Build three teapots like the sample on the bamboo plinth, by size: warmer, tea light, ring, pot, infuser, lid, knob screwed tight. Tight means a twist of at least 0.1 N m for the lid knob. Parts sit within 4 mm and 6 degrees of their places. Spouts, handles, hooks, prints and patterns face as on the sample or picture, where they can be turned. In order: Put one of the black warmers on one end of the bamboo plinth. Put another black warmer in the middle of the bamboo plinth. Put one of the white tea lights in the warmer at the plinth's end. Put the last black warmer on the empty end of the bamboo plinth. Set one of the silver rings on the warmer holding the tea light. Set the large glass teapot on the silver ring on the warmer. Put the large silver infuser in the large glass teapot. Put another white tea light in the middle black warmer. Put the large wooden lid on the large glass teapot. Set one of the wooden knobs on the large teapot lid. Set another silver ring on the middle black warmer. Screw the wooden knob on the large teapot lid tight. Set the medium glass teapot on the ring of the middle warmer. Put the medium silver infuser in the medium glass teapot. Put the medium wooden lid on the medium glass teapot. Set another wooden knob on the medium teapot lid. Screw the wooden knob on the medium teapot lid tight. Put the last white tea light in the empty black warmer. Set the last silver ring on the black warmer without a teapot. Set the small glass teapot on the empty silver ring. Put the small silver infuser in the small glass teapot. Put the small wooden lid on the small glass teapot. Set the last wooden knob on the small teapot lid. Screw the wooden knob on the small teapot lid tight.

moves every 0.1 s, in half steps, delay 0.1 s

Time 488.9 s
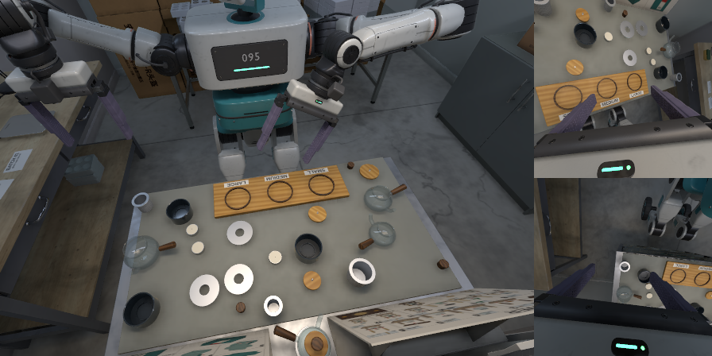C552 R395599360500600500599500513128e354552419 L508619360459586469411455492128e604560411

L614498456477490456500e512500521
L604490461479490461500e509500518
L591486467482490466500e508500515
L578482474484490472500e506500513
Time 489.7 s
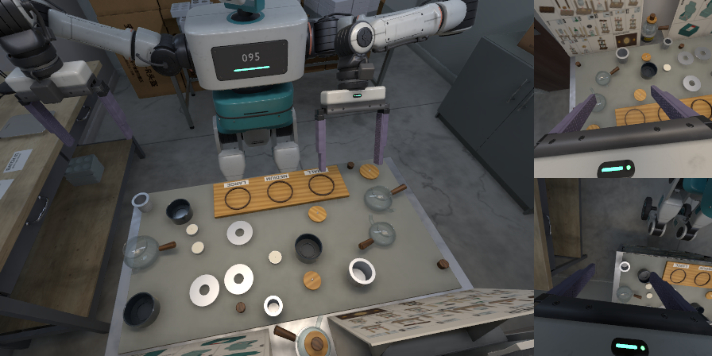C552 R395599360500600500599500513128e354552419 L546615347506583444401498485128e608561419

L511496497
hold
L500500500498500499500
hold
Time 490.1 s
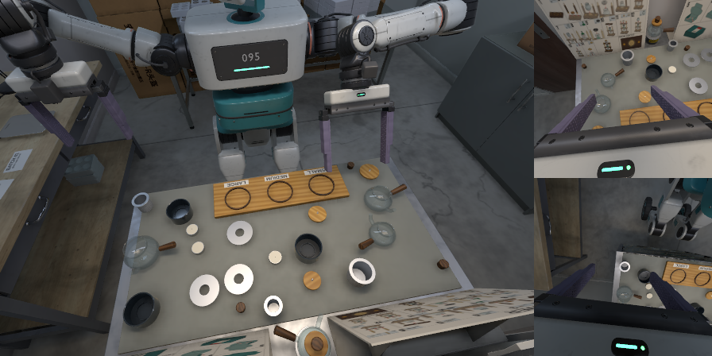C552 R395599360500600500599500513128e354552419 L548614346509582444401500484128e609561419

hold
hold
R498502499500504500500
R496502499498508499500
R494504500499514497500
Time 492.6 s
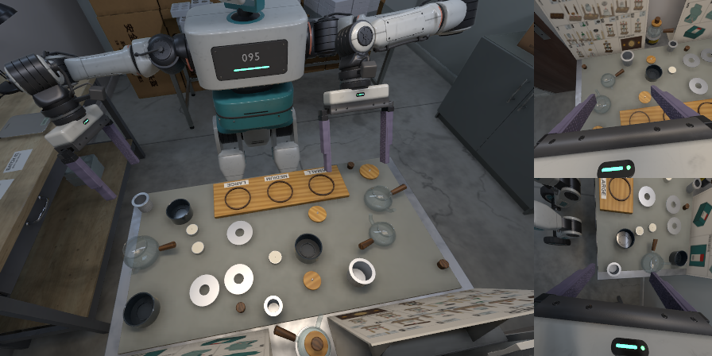C552 R404622346524595480497480402128e346587416 L548614346509582443401500484128e609561419

R570506473505548485500e514510452
R567500476504546487500e516504453
R566496478504544487500e518496451
R566494480502542488500e523490451
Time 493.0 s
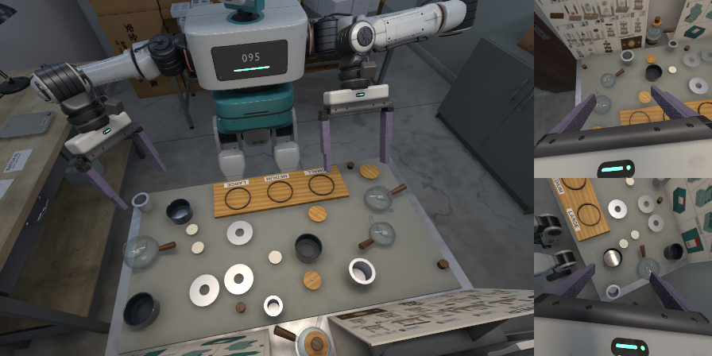C552 R419623340526593474459486410128e350589404 L548614346509582443401500484128e609561419

R563492483499542489500e522484454
R560492484499540489500e522476459 Le500502500
R555490487499538489500e525472462
R548488489497536491500e524468466
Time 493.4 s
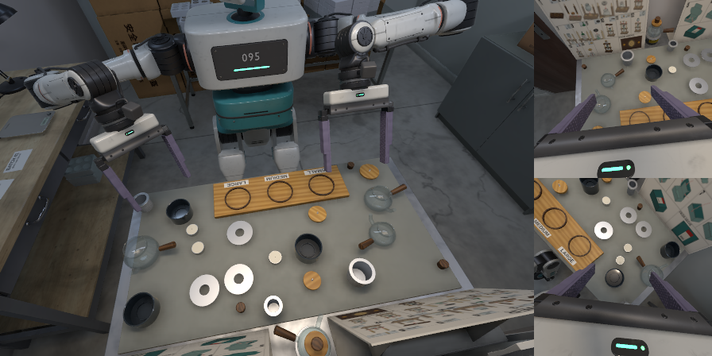C552 R433622336524591467432491427128e355585394 L548614346509582443401500484128e609561419

R544486489497534491500e523466470
R537488489496534492500e522460473
R532490492494532494500e522458478
R527488494492528493500e520462484
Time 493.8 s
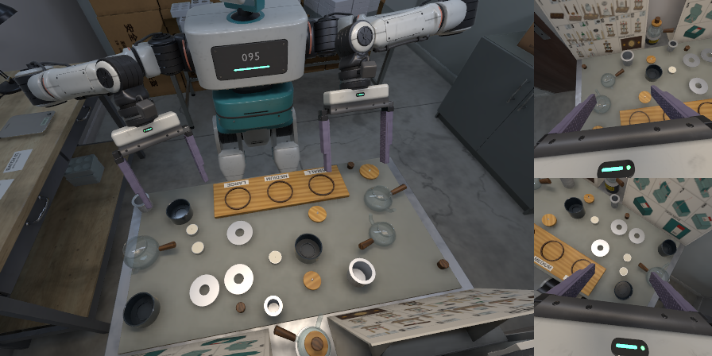C552 R442619334519589459415495448128e361578386 L548614346509582443401500484128e609561419

R522488492494526494500e517464487
R515490492494524494500e518466489
R513490494494522494500e515466494
R510492495494520494500e515472494
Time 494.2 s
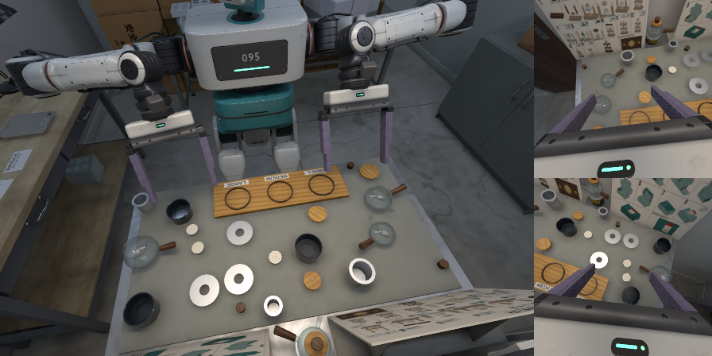C552 R448617332514586450405497468128e366567383 L548614346509582443401500484128e609561419

R506492494494518494500e511476497
R506494496495514496500e511476497
R503494497495510496500
R503496497497508497500e506486500
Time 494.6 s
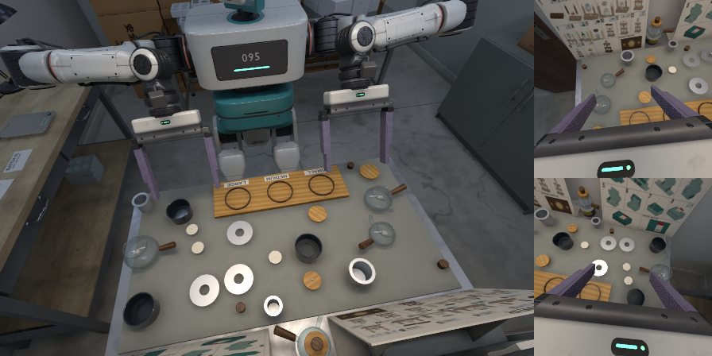C552 R449615331511583445402499480128e368563382 L548614346509582443401500484128e609562419

R501498498498506499500
hold
hold
hold
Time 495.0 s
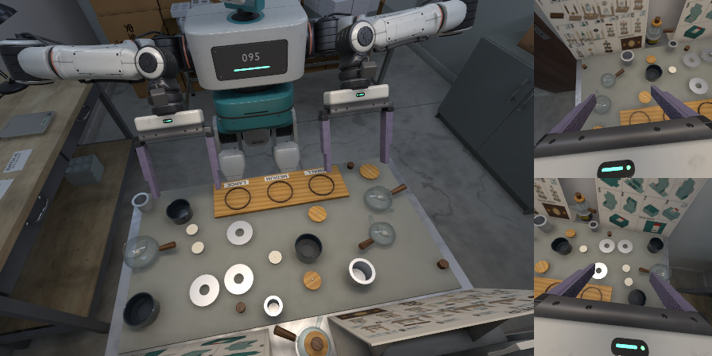C552 R449614330509582443401500484128e369561382 L548614346509582443401500484128e609562419

hold
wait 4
R495496490502500501460 L479498499502508501460
R490496480503500499460 L454496497502516501460
R484506467504500499460 L428504495503526499460
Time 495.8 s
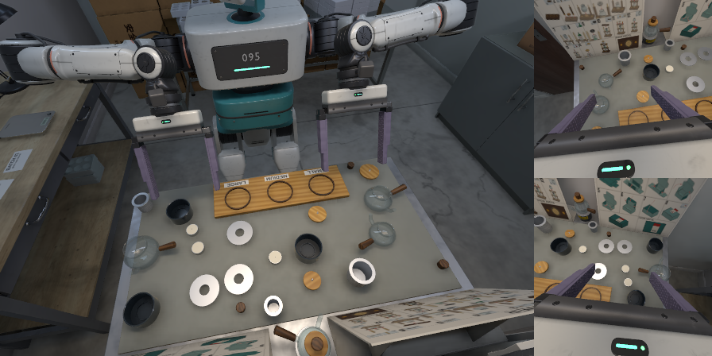C552 R449614329509582444401500484128e369561382 L545614346506582443401500488128e608561419

R477520456506500502500 L408516492503534499462e467486453
R472528446508500503473 L398524491502538501500e462488449
R468532443508500501500 L397524493504538501500
R467534441506500500500 L396524495504538501500
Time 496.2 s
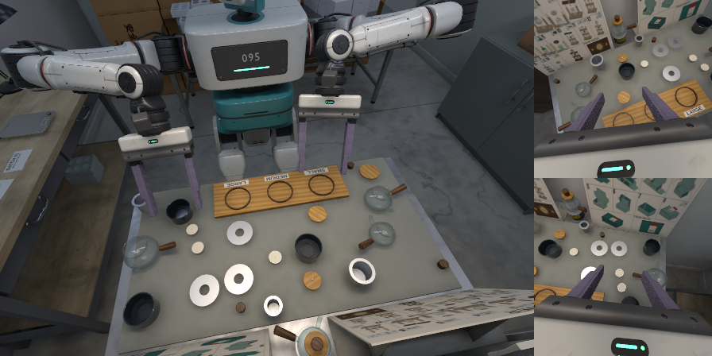C552 R443618319508585449401500484088e368565382 L525618345493583445401500514087e601558409

R467536441506500500500 L396526497502538501500
R469536441508500503500 L396528495503538499500e449504445
R469536441508500503500 L398526495503538499500e446506448
R469536441506500500500 L398526495502538501500e445512450
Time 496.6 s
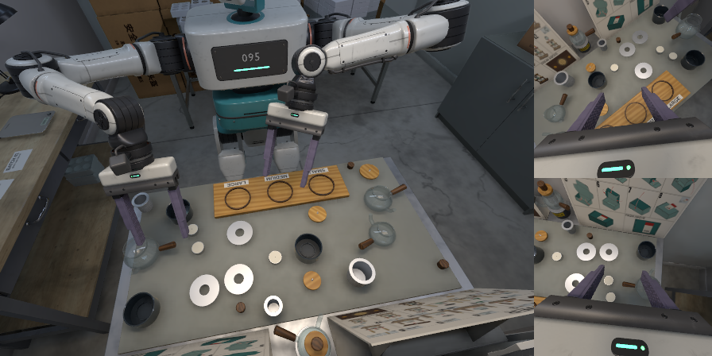C552 R436626306507589454401500484086e369569380 L502623343479585451409501541086e590559396

R469534441506500500500 L398528495502538501500e443518451
R469534441508500503500 L398528495502538501500e439518454
R471536442508500503500 L400528496503538499500
R471536442506500502500 L400526496503538499500
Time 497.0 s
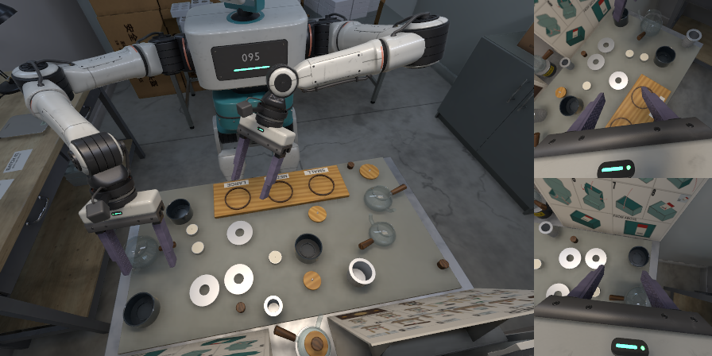C552 R429635291507592461401500484086e374572374 L477630342466586463427500568086e573563383

R468536443506500500500 L399526498503538499500
R471532448506500500500 L402526497500538500500
R477526456504500501500 L402528497500538500500
R484520467504500501500 L402528497501538498500
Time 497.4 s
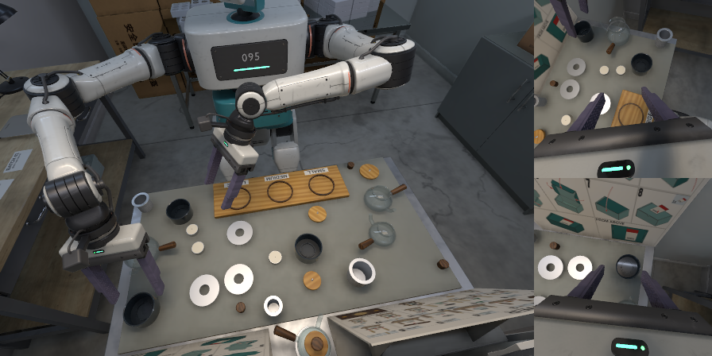C552 R423642281507593465401501484086e379576370 L458636342459587474446500584086e561568377

R489512477 L401526499501538498500
R494506487 L404526497501536498500
L413526496498534499500
L431520498498528499500
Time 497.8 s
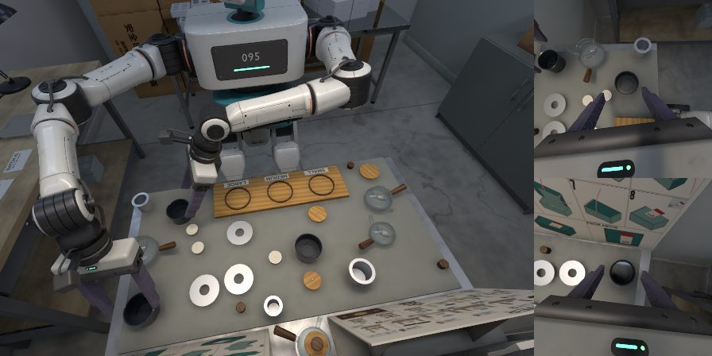C552 R421644277506594467401501483086e384578367 L436642342455588487472499596086e541577373

L454512499500518500500
L479506499500508500500
hold
L501500498
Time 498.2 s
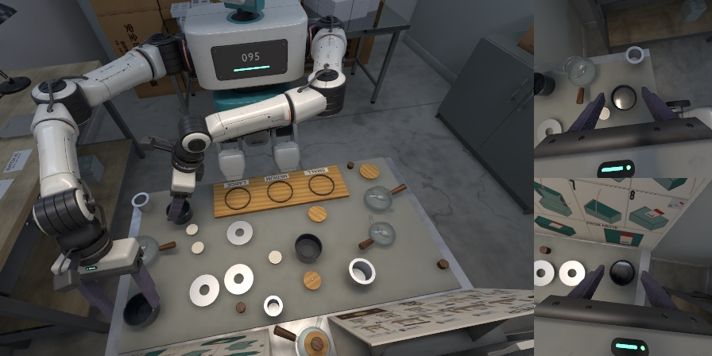C552 R421644277506594466401501484086e383578367 L428644342454588493484500599086e529582374

hold
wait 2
R498512499 L501512498
R497526501 L500524500
R497538501 L500534500
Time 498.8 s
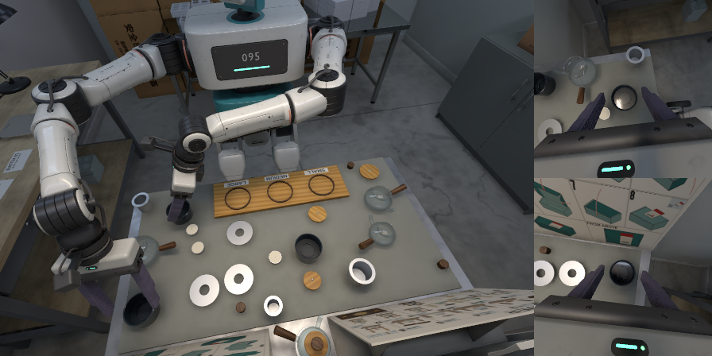C552 R421645277506594466401501484086e383578367 L428645341454588492483500599086e529582373

R500538500 L500536500
R500530500 L500528500
R500520500 L500520500
R500510500 L500512500
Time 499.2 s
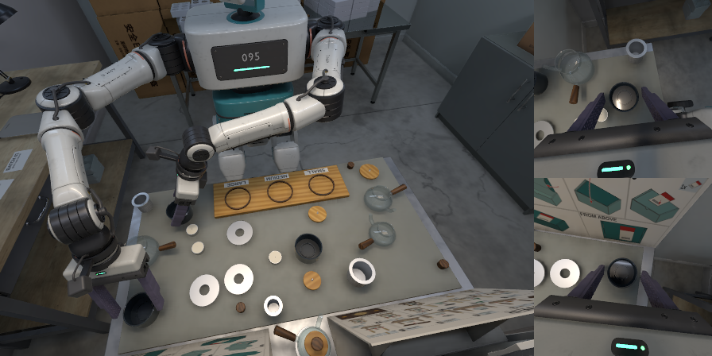C552 R421653277506594466401501484086e383581367 L428652341454588493483500599086e529586373

R500506500 L500506500
hold
hold
R500500500499500502478 L500500500500500500479
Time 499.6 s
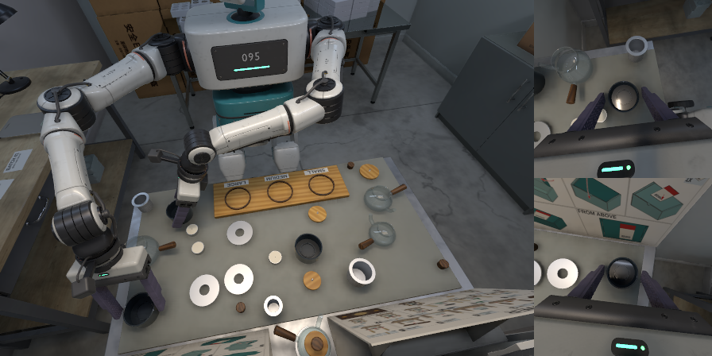C552 R421654277506594466401501484086e383582367 L428654341454588492483500599086e528587374

hold
hold
hold
hold
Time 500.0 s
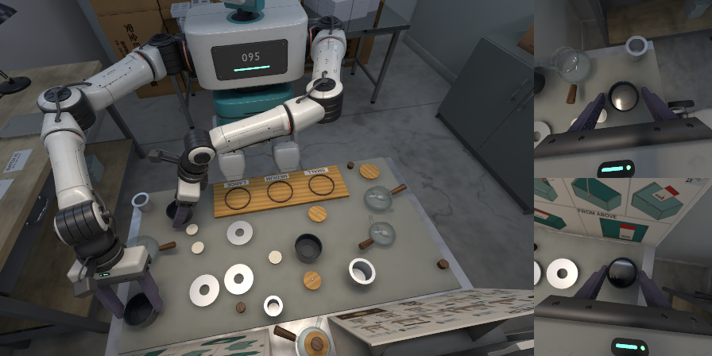C552 R421654277505594466401500484068e383582367 L428654341454588492483500599081e528587374

hold
R500500500500500500495
L500500500500500500495
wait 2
R502476501500498500500 L502480501500498500500
R503452503500494500500e497476503 L508460501500494500500
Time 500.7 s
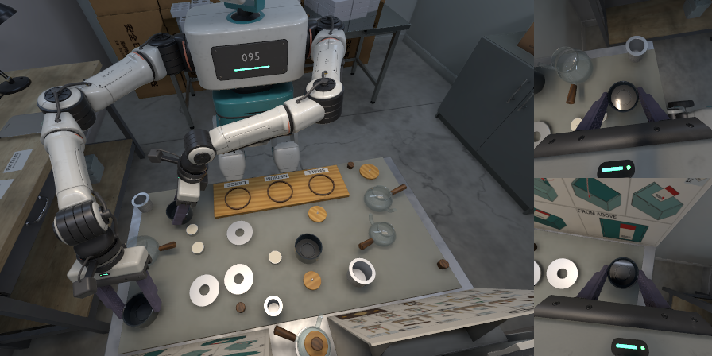C552 R421654277505594466401500483068e383582367 L428653341454588493483500599068e528587374

R513430517500488500500e491464508 L534454507500486500500
R526426536502482501500 L559460511500482500500
R541442560502480501500 L579470516500478500500e582452500
R552464578501480498500 L590482520500476500500e587456506
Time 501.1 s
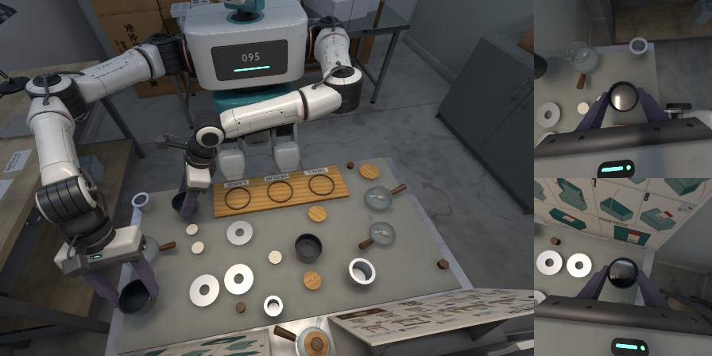C552 R425639282509594467404499473068e381575369 L437644343455588487472500596068e537580373

R557484589501478498500 L596490522500476500500
R561494590503478499500 L599494520503476499500
R561500590502478501500 L599496520503476499500
R561506590502478501500 L599500520501476498500
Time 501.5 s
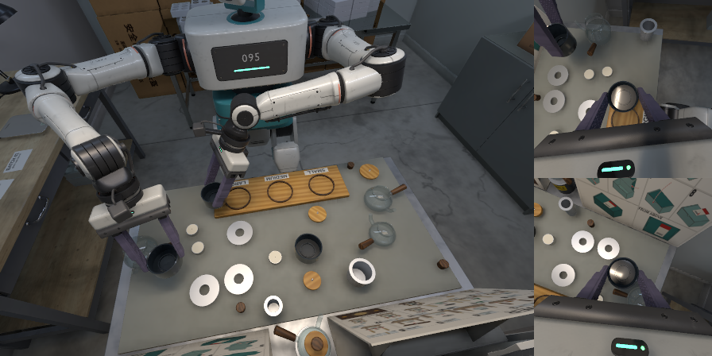C552 R437636301514594469409500458068e374573374 L458642347458588478455500589068e557572375

R560508592503480499500e491494509 L596502522501476498500
R560510592503480499500e494492506 L597500520503476499500
R561512590501478498500e499494502 L599502520503476499500
R561514590500478500500e506498496 L599504520500476500500
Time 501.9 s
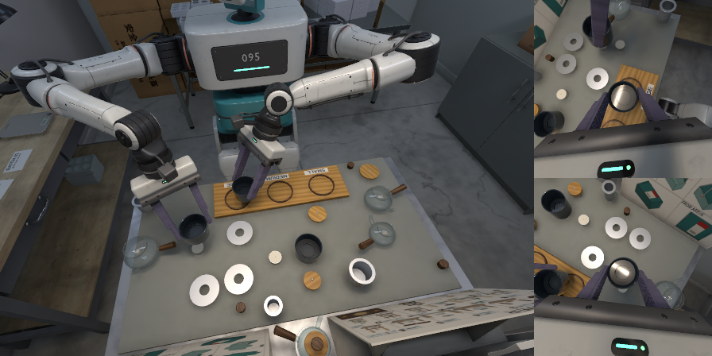C552 R450638321519594471417500444068e372572376 L479642352462588472439500579068e575569382

R559514589502478501500e512502489 L592506520500476500500
R559514589503478499500e517498487 L585508518501478498500
R557518587503478499500 L561514512501484498500
R551520580500480500500 L537516508501490498500
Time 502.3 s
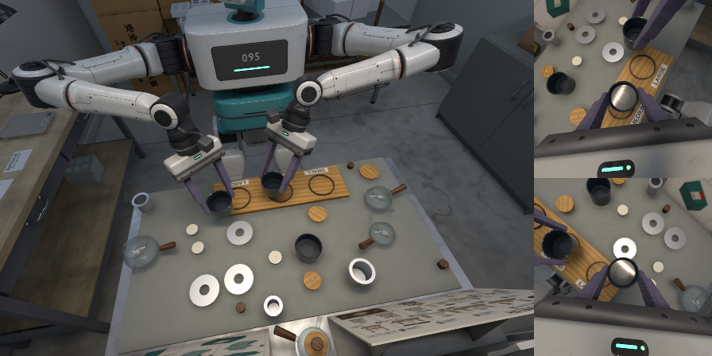C552 R463641341523594475427500431068e374571375 L498643356468588465427500568068e591569393

R537522559500486500500 L518512504501494498500
R524520535503490499500
R511514516503494499500
hold
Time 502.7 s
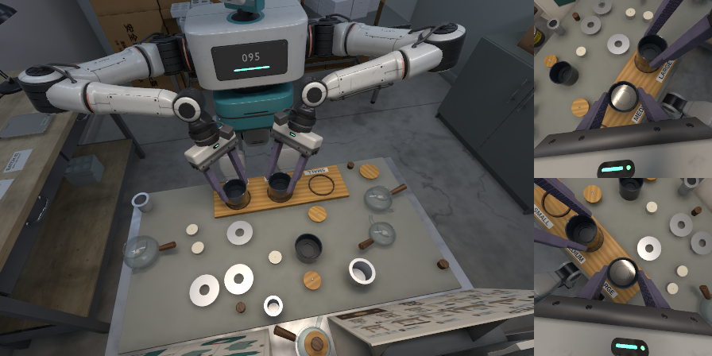C552 R471645352526594478434500425068e379572371 L502645357470588464424500565068e594570395

hold
R500498500
hold
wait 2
R500512500 L500510500
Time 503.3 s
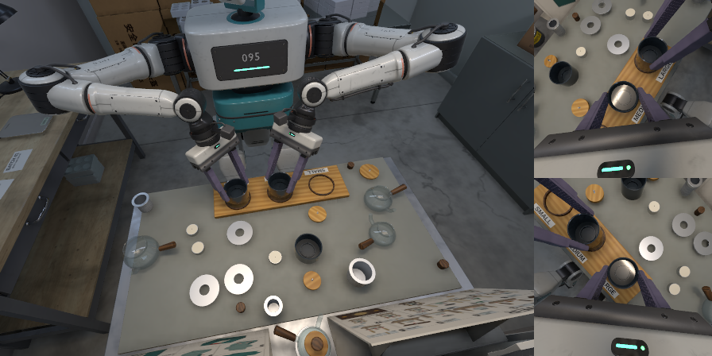C552 R471646353526594478435500424068e379572371 L502645357470588464424500565068e594570395

R500522500 L502522501
R501524498 L502524501
R500520500 L502518501
L500512500
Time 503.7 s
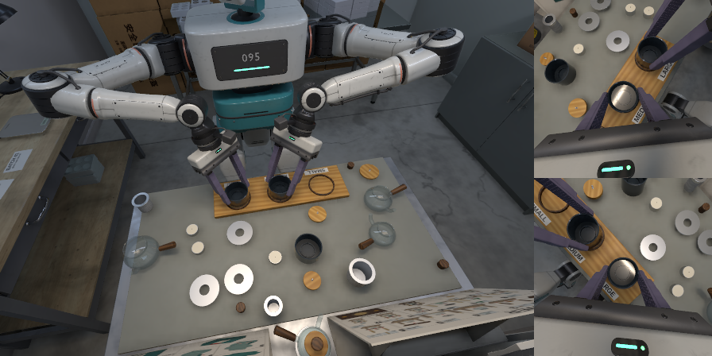C552 R471650352526594478435500424068e379574370 L502649357469588464424500565068e594573395

R500502500
hold
hold
R500500500500500500510 L500500500500500500510
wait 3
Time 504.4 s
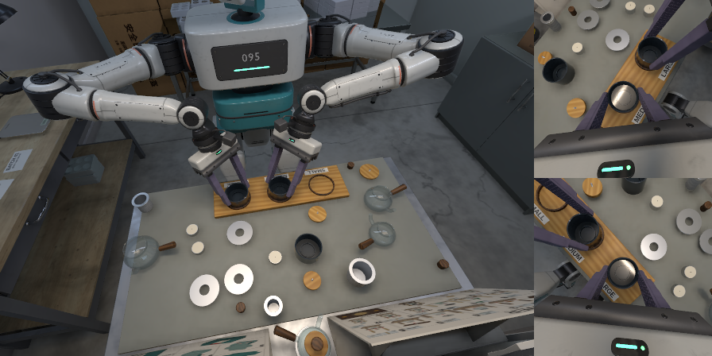C552 R471651352526594478435500424068e379575370 L502650357469588464424500565068e594574395

hold
hold
R500490500 L500490500
R500470500 L500470500e502476507
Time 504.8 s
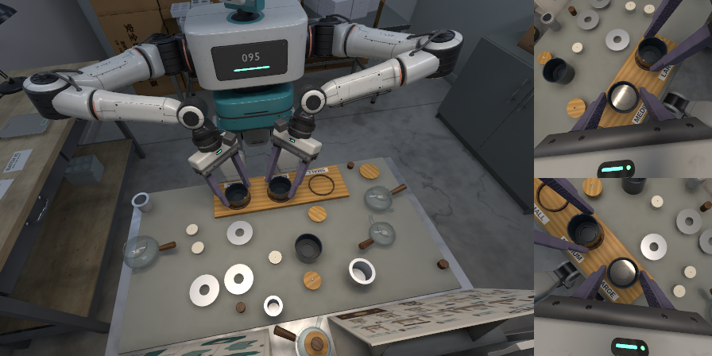C552 R471651352526594478435500424078e379575370 L502650357469588464424500565078e594574395

R495458496499502502500 L504458495501498498500
R486462491503508505500e498474506 L508460484503494497500
R470474475508516507500e497476508 L515472461508490496500
R453488459511522510500 L523484436511486493500
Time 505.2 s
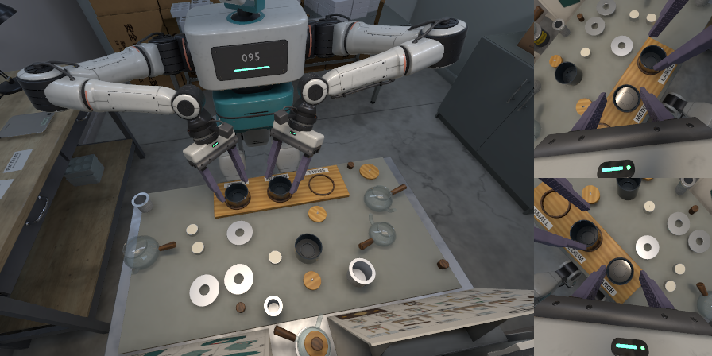C552 R469643351523595478432500427078e379571371 L503642354472589465422500563078e594568396

R439498450513526513500 L532494418514484490508
R434504446515528513500 L535498408514482490500
R432508446515530511472 L536500406514480490500
R432510446515530511500 L536502406514480490500
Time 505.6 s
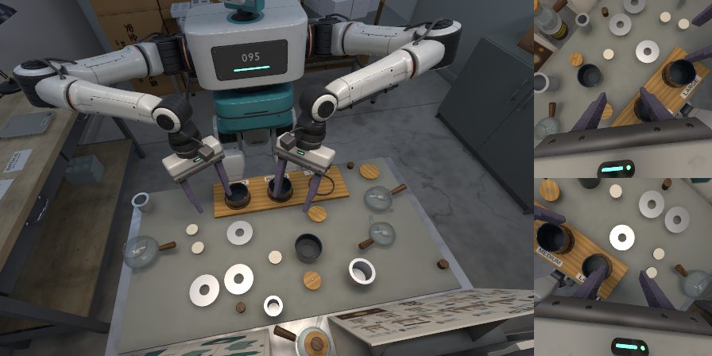C552 R456642340511598485418500442078e377569373 L510641336482594472415499552079e589567391

R435516449518528510500 L535506408513480492500
R441522455516528510500 L536508413513480492500
R456528466512524508500 L529512427511484493500
R477530482509518505500 L518516451508488496500
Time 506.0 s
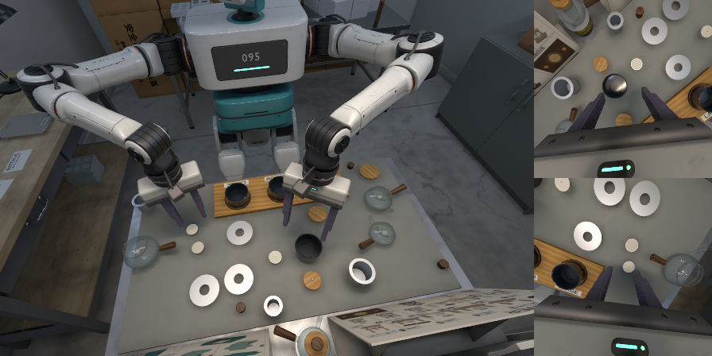C552 R441647329501600497407500463050e378572371 L518642315492598482408499539086e575570382

R489524494505510504500 L513516473503492497500
R498512499 L506508489501496498500
R500502500
R500500500500500500500
